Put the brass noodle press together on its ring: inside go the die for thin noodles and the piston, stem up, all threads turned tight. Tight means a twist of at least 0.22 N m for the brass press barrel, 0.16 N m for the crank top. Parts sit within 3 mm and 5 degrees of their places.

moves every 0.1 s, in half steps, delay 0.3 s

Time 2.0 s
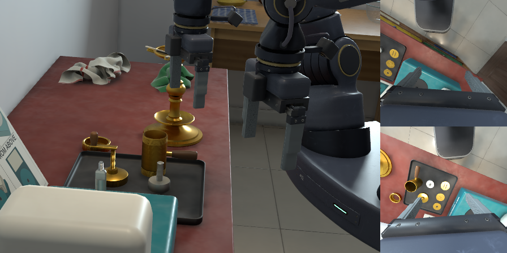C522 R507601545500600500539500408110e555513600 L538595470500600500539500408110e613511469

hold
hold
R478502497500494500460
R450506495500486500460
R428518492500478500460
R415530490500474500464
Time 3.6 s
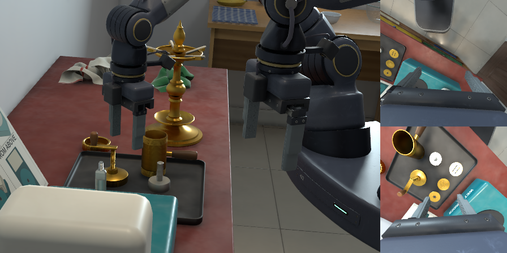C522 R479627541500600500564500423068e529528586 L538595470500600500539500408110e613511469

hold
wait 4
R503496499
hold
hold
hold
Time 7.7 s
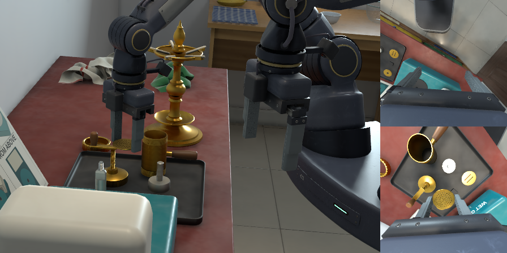C522 R478632556500600500571500429055e529528594 L538595471500600500539500408110e613511469

R458496600502482501500
R454504595500482500500
R451516592500482500500
R448530586502484501500e467544533
R448544579502486501500e460552530
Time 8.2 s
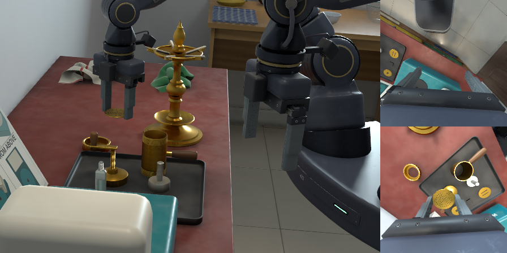C522 R469626582500600500581500441055e533527606 L538595471500600500539500408110e613511469

R452560566500486500500
R463566547501490503500
R478566529501494503500
R492544512
R501518503
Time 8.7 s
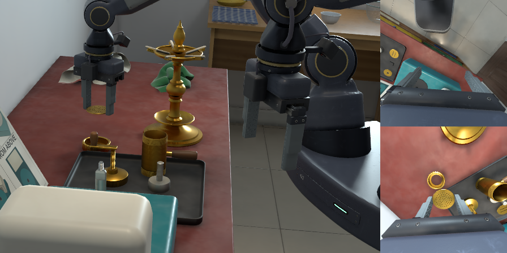C522 R456636604501600500588499453055e524539614 L538595471500600500539500408110e613511469

R502502501
hold
hold
hold
hold
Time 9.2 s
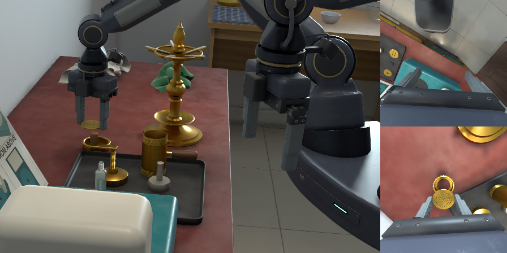C522 R453646608500600500590500455055e519545616 L538595471500600500539500408110e613511469

hold
hold
hold
R502496497
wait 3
R508506510
R514516519
R515530520
R511540515
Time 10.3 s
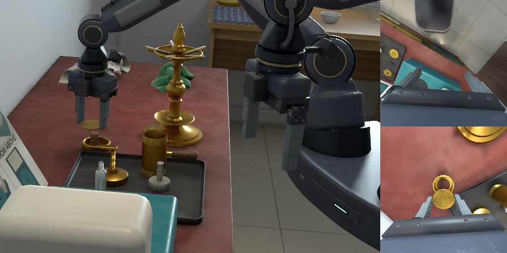C522 R453646608500600500589500455055e519545616 L538595471500600500539500408110e613511469

R507538507
R503528502
R501518498
R501514498
R501508498
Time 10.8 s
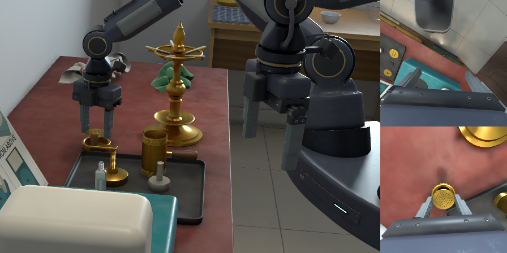C522 R455654611500600500590500455055e518548618 L538595471500600500539500408110e613511469

hold
hold
R503498499500500500514
hold
hold
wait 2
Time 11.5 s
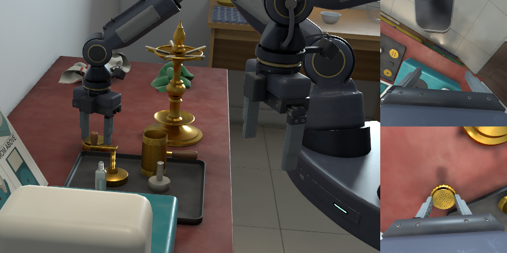C522 R455657611500600500589500455055e517550618 L538595471500600500539500408110e613511469

hold
R503492499
R504472498
R508448496
R519426486
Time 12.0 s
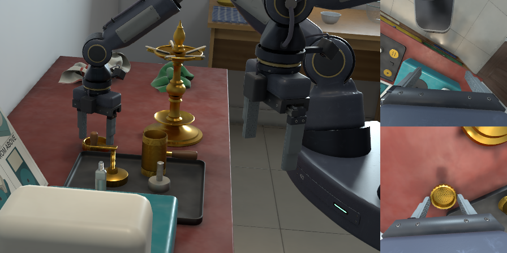C522 R455657611500600500589500455069e517551618 L538595471500600500539500408110e613511469

R534418475500498500500
R549422461
R560432452501498498500
R569446446501498498500
R575458445
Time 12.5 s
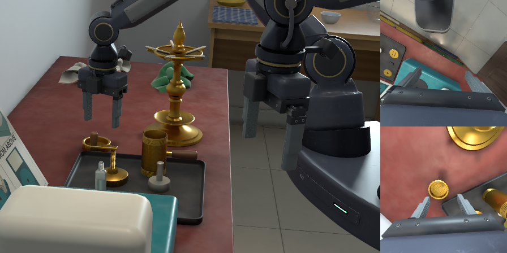C522 R460642608499600500590500456069e523541617 L538595471500600500539500408110e613511469

R579468442500498500500
R578474440
R578480440498496499500
R569486446
R557492456
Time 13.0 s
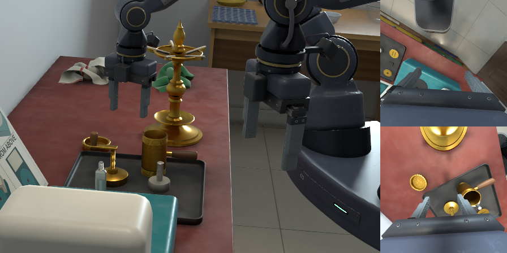C522 R478630593499600501590501457069e537526613 L538595471500600500539500408110e613511469

R539496471
R522498486
hold
hold
hold
